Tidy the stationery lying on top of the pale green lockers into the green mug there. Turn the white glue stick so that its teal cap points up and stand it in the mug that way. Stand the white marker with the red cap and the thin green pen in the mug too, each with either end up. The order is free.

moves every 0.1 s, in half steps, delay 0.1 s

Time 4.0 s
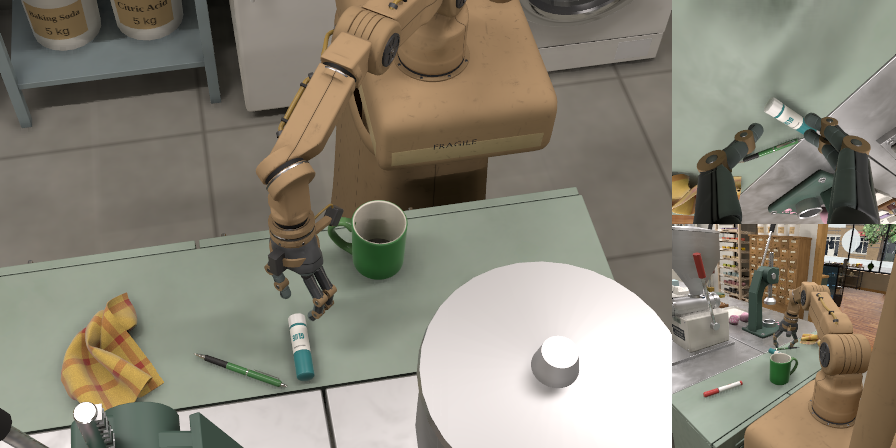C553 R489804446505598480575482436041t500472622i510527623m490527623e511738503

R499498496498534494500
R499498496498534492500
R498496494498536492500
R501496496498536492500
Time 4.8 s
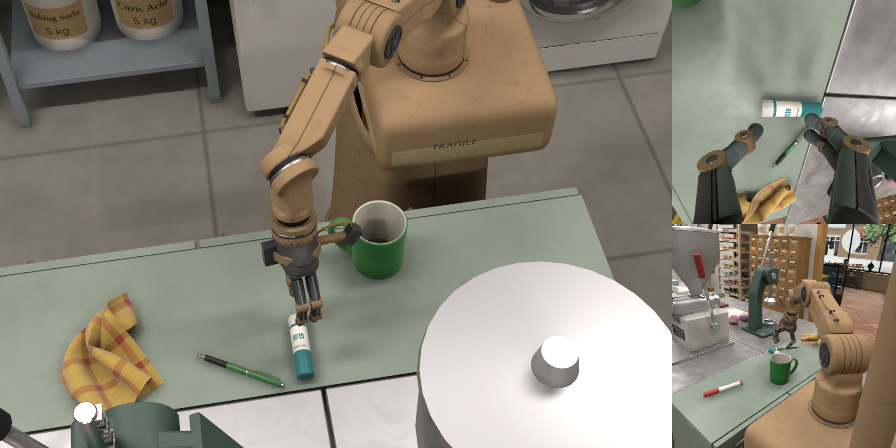C553 R489802443502596474524474407041t500472622i510527623m490527623e512734504

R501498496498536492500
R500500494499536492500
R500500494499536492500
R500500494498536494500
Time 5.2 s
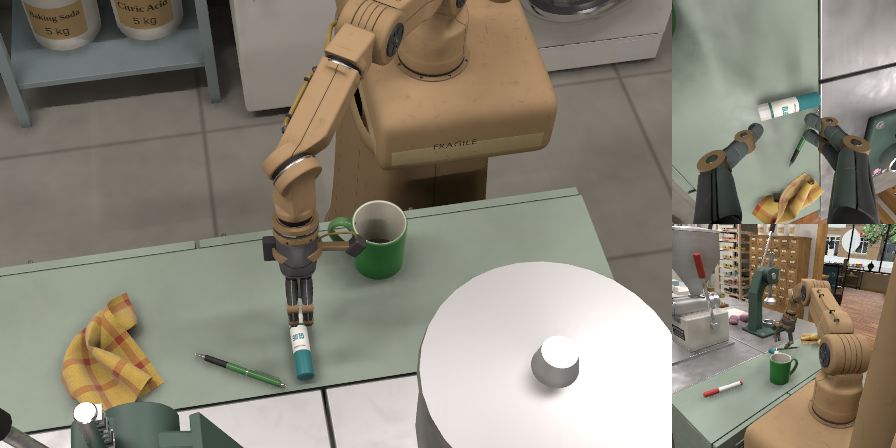C553 R489802443501596473499473404041t500472622i510527623m490527623e512734504

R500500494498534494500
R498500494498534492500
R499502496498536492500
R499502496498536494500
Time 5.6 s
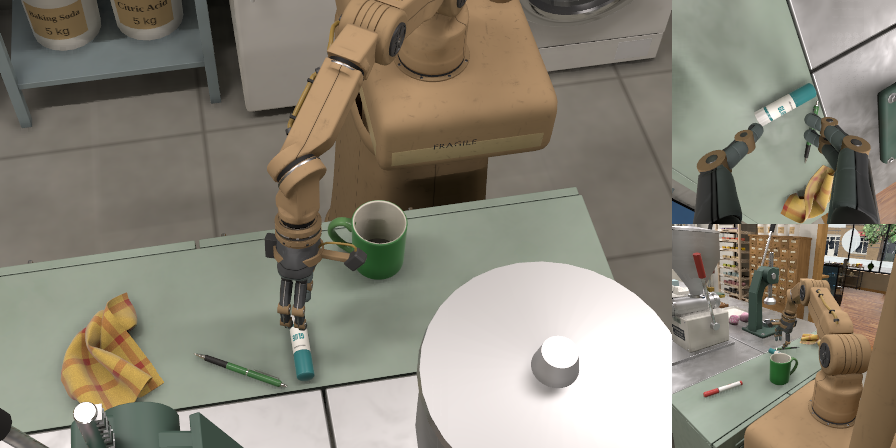C553 R489802441498596471472472408041t500471622i510527623m490527623e513733504

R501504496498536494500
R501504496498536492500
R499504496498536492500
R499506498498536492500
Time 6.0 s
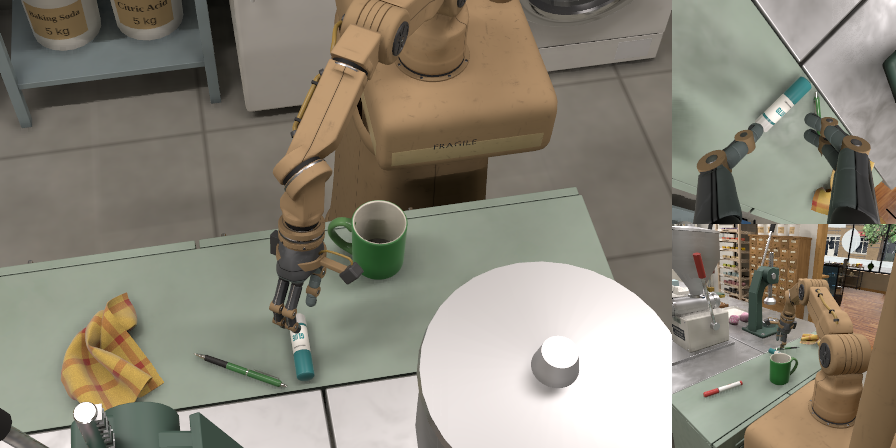C553 R489803441495595470447473420041t500471622i510527623m490527623e514733503

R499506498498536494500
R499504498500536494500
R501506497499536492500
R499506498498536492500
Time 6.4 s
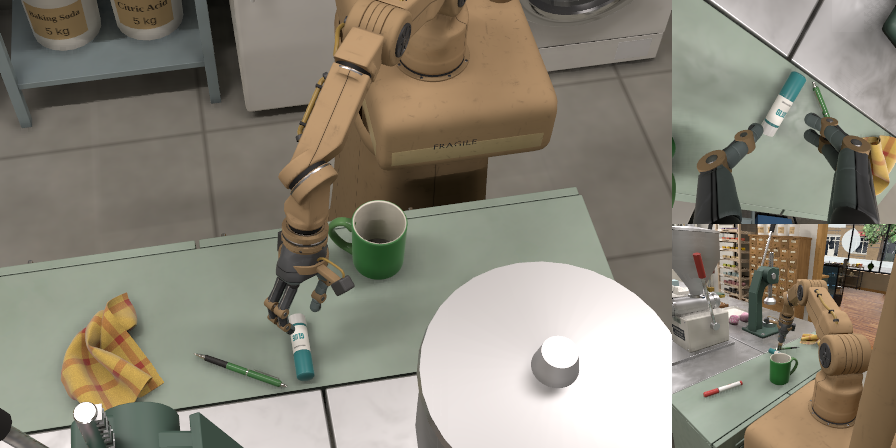C553 R489804440492595471425475438041t500471622i510527623m490527623e514734503

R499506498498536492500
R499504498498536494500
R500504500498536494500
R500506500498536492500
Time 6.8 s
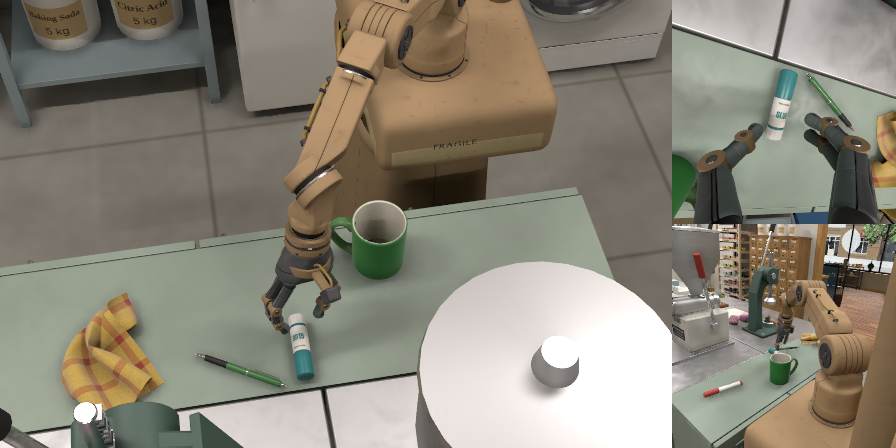C553 R489805440489595472410479462041t500471622i510527623m490527623e515734502

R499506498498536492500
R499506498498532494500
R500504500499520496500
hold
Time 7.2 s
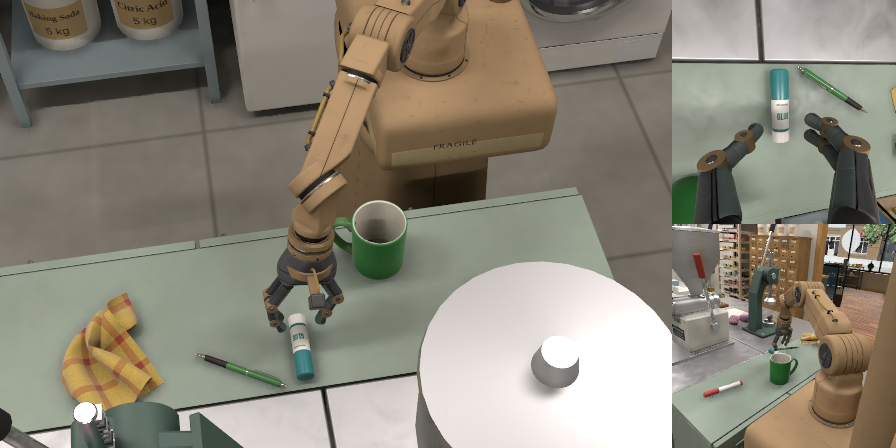C553 R489807440488596473403483483041t500471622i510527623m490527623e516735502

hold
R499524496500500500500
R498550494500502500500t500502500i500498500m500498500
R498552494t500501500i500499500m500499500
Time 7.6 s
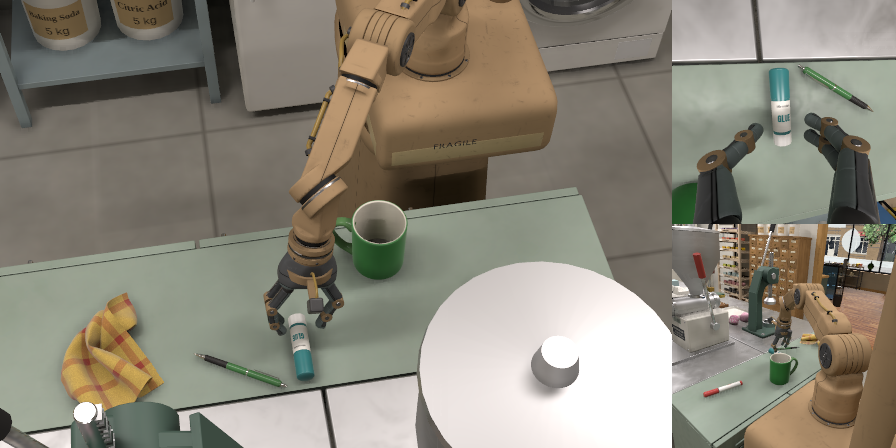C553 R489812440487596473403483484041t500472622i510527623m490527623e515739500

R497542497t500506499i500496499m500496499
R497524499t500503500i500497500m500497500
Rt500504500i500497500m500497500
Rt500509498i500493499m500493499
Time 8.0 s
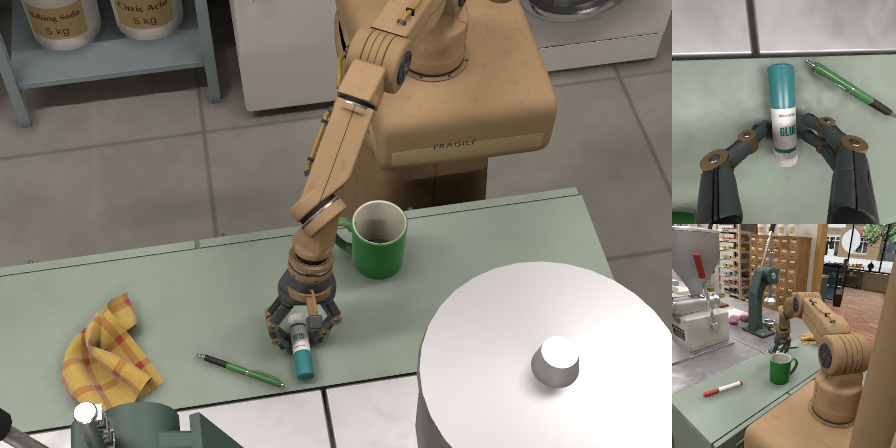C553 R489818439487596473403483484033t500476622i510524622m490524622e515743499

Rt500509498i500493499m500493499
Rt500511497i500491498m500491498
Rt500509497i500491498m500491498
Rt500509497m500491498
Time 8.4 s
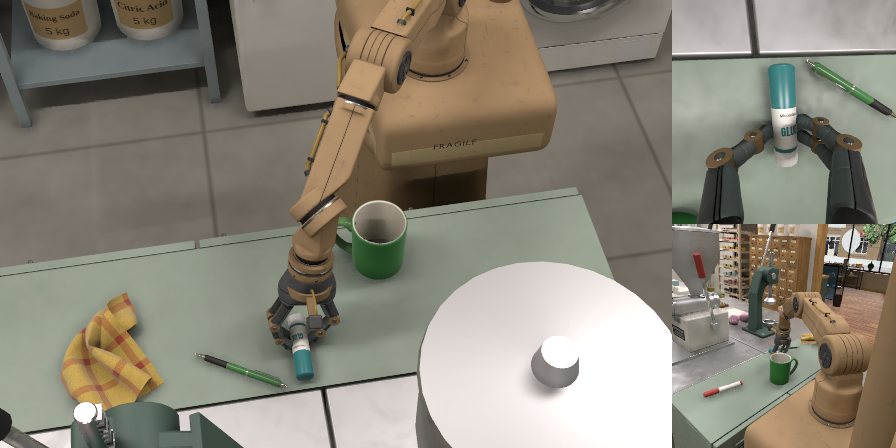C553 R489818439487596473403483484020t500483620i510518622m490518622e515743500

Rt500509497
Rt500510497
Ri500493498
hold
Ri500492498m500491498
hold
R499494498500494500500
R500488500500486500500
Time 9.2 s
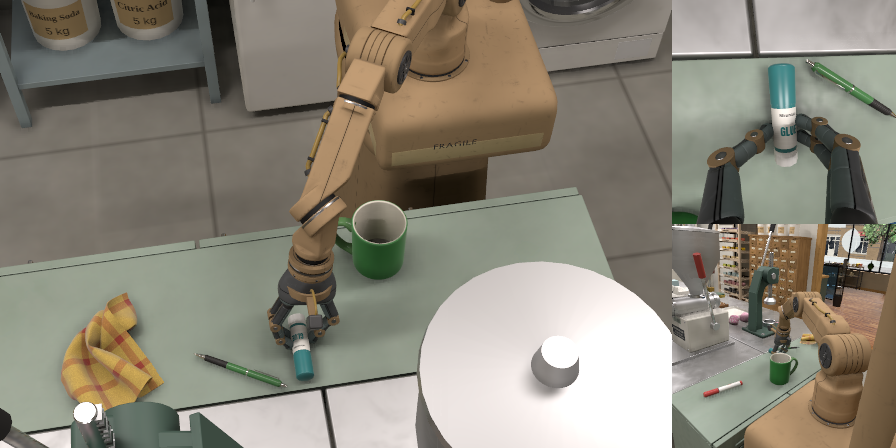C553 R489817439487596473403483484020t500483621i510517622m490517622e515742500

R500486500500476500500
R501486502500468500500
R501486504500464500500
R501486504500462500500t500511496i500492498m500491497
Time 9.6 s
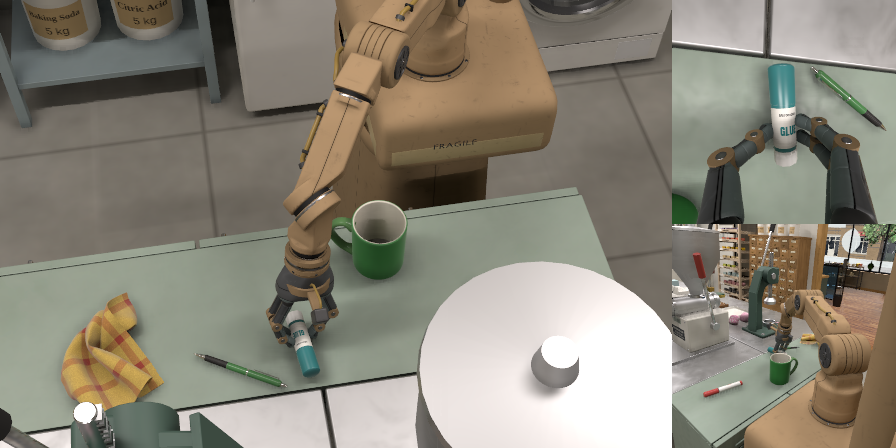C553 R489814439493596471408482465019t500483621i510517622m490517622e513740501

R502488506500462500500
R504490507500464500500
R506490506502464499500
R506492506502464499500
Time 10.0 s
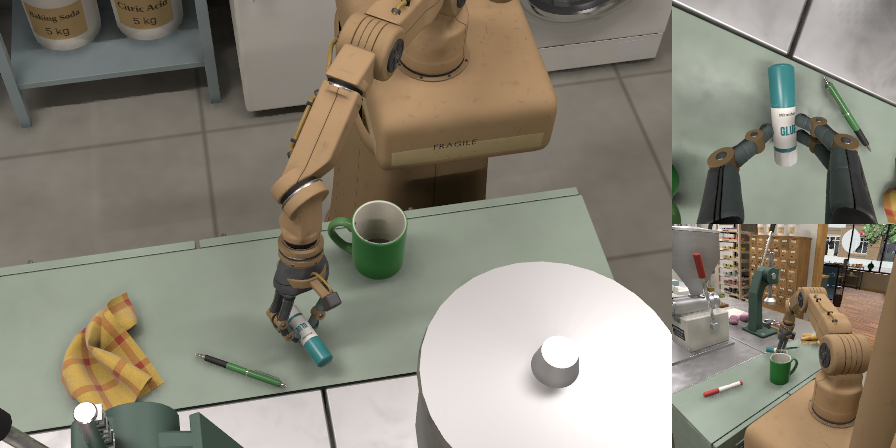C553 R490812441501596470422482440019t500483621i510517622m490517622e512739502

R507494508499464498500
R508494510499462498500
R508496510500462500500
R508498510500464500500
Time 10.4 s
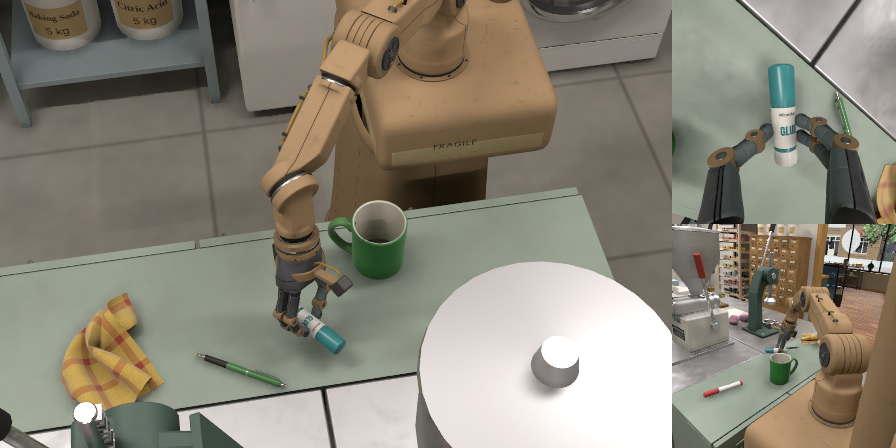C553 R492810443510596472442483421019t500483621i510517622m490517622e510739503

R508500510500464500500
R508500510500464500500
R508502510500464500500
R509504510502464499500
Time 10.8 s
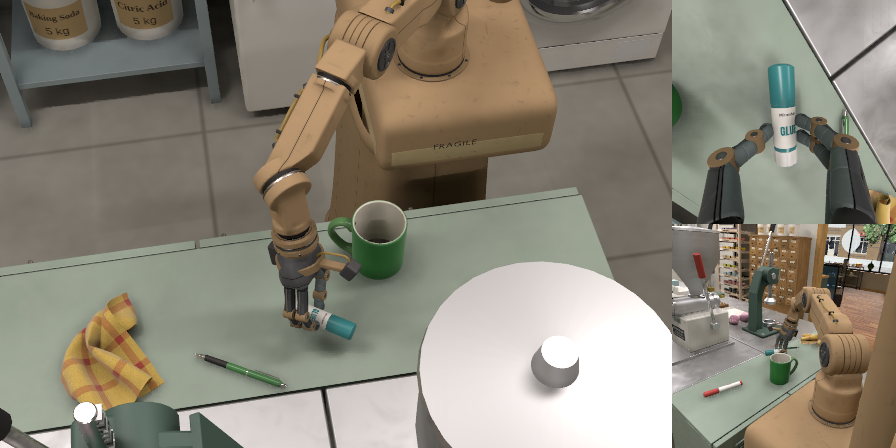C553 R494810445517596476466482408019t500483621i510517622m490517622e509740503

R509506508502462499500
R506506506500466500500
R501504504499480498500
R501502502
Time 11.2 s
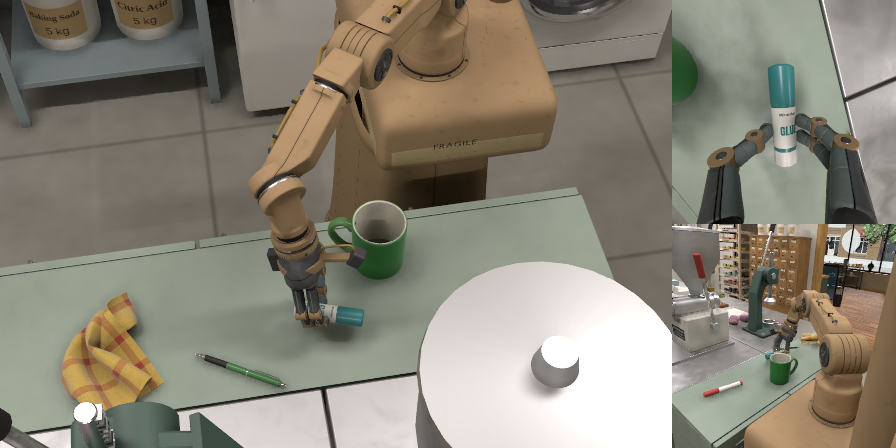C553 R495811447522596481490483402019t500483621i510517622m490517622e508745502

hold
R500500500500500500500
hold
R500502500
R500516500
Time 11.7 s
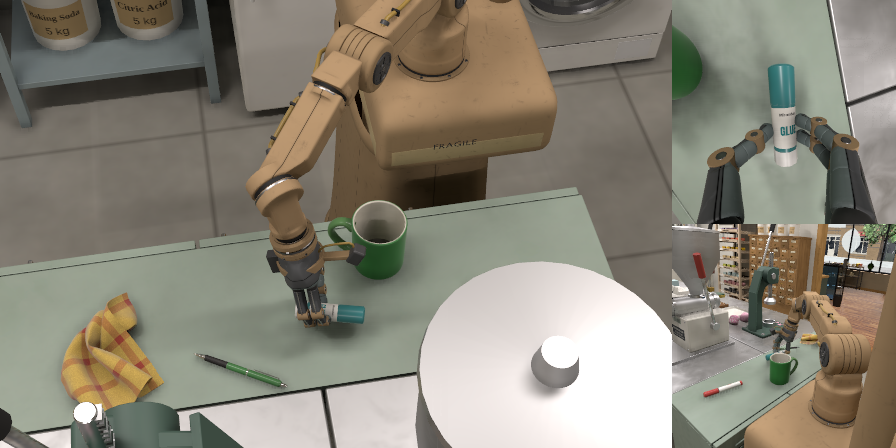C553 R495812447523595481492483402019t500483621i510517622m490517622e508745502

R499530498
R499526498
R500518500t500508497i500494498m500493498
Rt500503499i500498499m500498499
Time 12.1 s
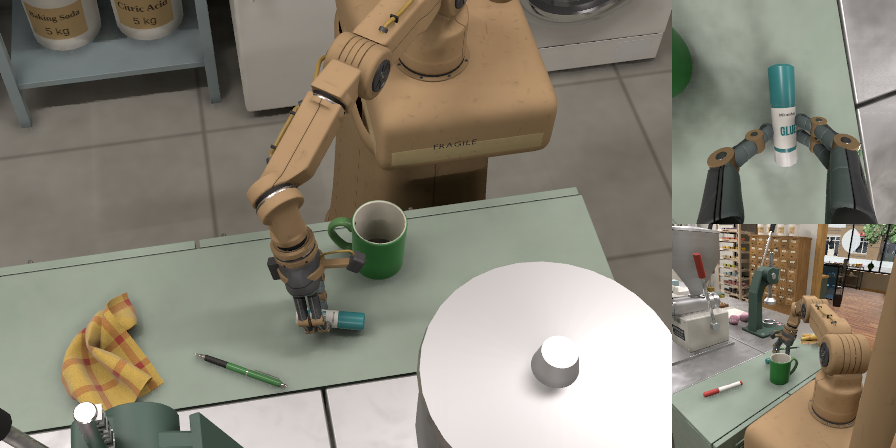C553 R496817447523595481491483402019t500483621i510517622m490517622e508749502

Rt500499500i500501500m500501500
Rt500499500i500501500m500501500
Rt500498500i500502500m500502500
Rt500498500i500503500m500502500
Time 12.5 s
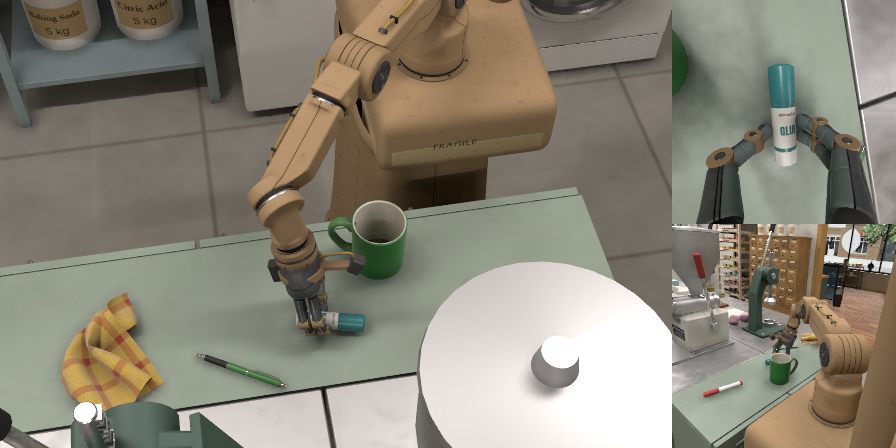C553 R496817447523595481491483402023t500481621i510518622m490519623e508749502

Rt500494500i500506500m500506500
Rt500492500i500508500m500507500
Rt500493501
Rm500504500
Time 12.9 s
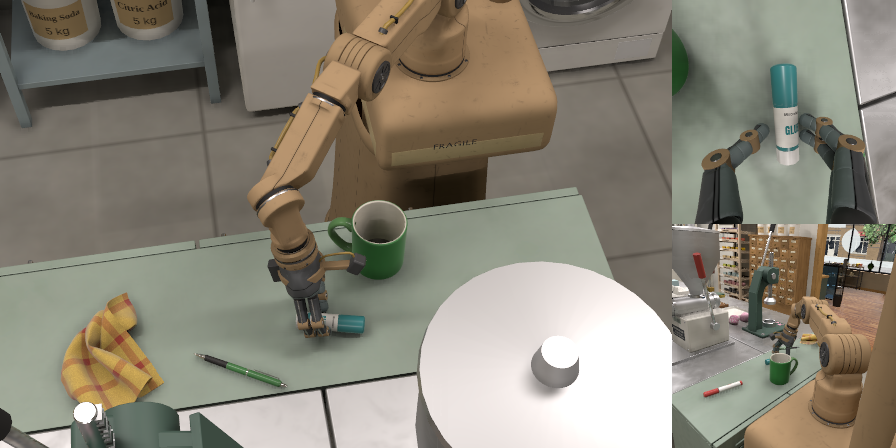C553 R496817447523595481491483402035t500475621i510524623m490525623e508749502

Ri500502501
R500498500t500499500
R500494500t500499500
R500492500
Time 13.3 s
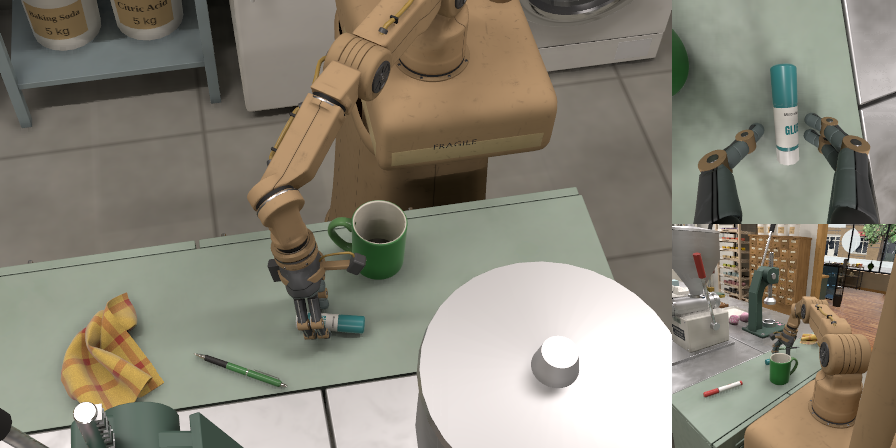C553 R496817447523595481491483402041t500472622i510528623m490527623e508748502

R500492500501498502500
R501492497499492504500
R504492499498486507500
R504492499497476509500
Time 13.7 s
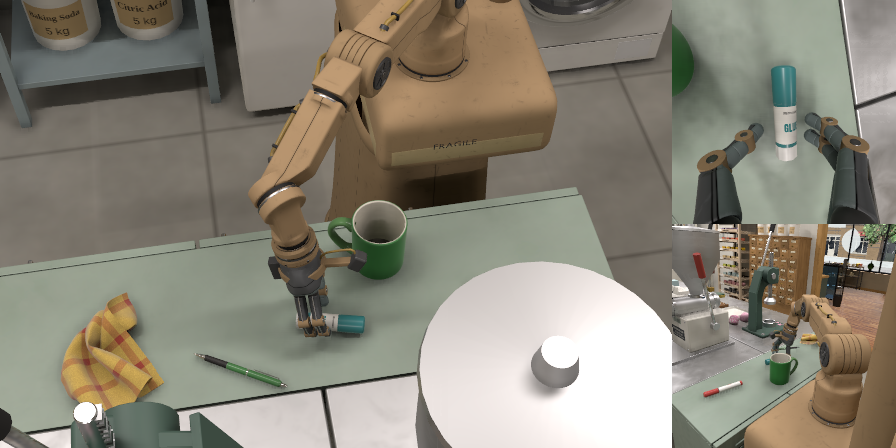C553 R496815447522596482496482402041t500472622i510528623m490527623e509746502

R504492499495468512500
R504492499496466514500
R504492501497466516500
R504492501497466516500
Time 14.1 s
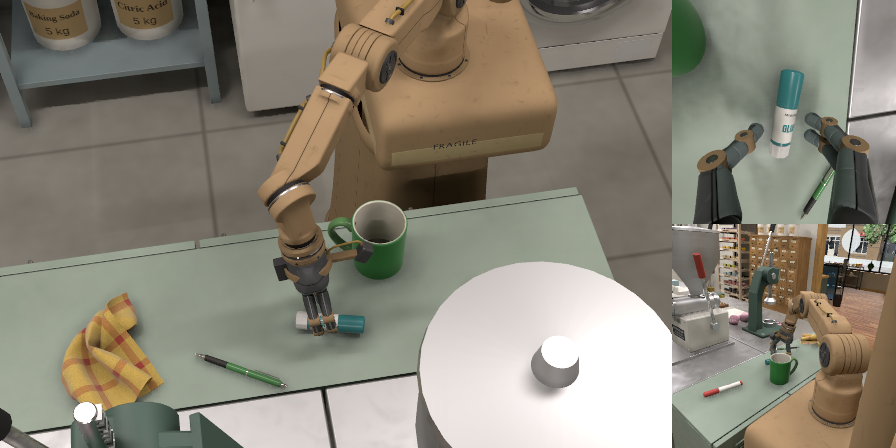C553 R496813447516597483521480404041t500472622i510528623m490527623e511742501

R504492499498464513500
R506494498498464513500
R506494498499466515500
R506494500501466515500
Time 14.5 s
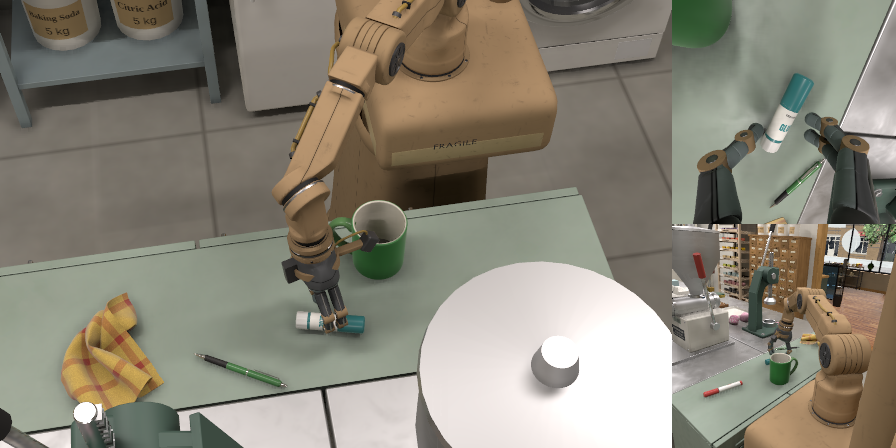C553 R498812447510598485548482414041t500472622i510528623m490527623e514739501

R506492500501466515500
R506494500501464515500
R506494498501464515500
R506494498502466514500
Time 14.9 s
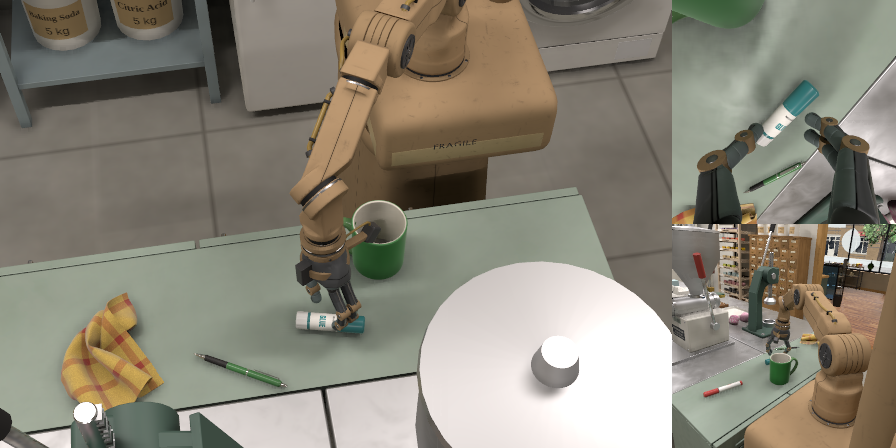C553 R499810447502599487571489430041t500472622i510528623m490527623e517736501

R506494500502466514500
R506494500502466514500
R506494500504466513500
R506496498505466515500
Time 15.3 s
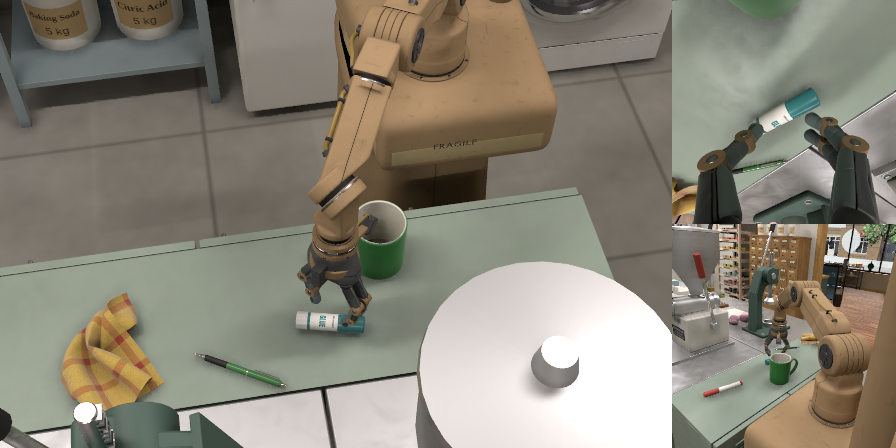C553 R500809447494599488587499451041t500472622i510528623m490527623e520734500

R506496498505466515500
R506494500507466515500
R508494499507466515500
R508496499507466515500
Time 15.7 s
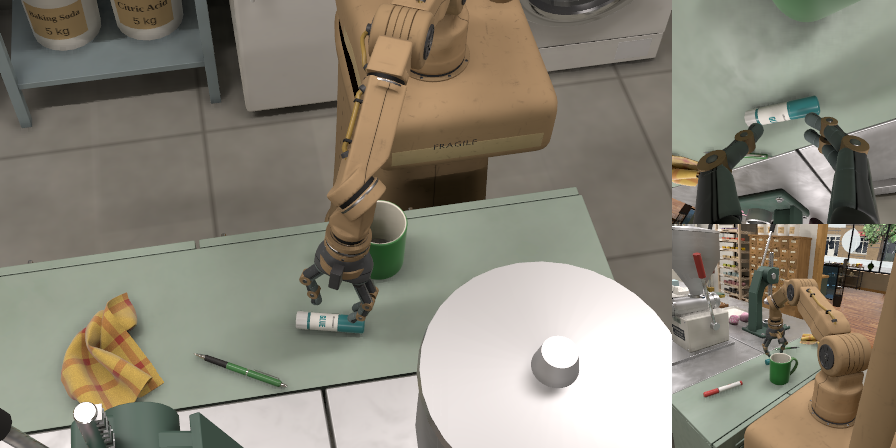C553 R502808447486599490596511476041t500472622i510528623m490527623e523732500

R508496499507466515500
R506496498509466514500
R506496500511468513500
R506496500511468513500
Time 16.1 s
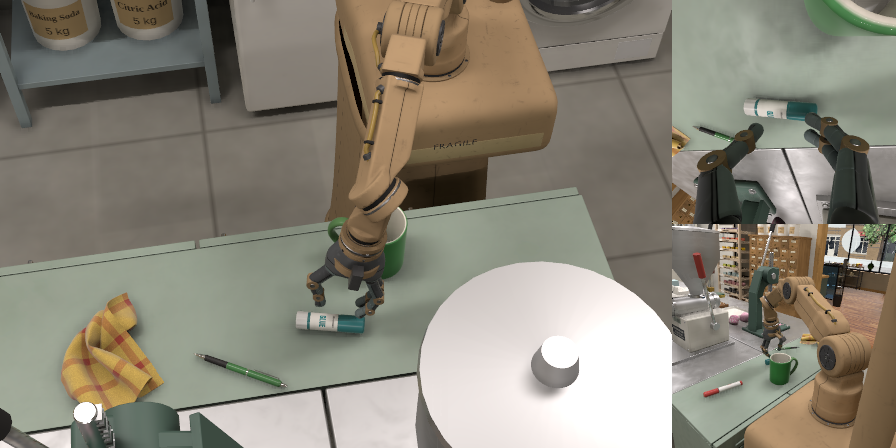C553 R503807447477597491597523502041t500472622i510528623m490527623e526732500

R508496499509466516500
R508498499511468515500
R508498498513468515500
R506498498513468515500
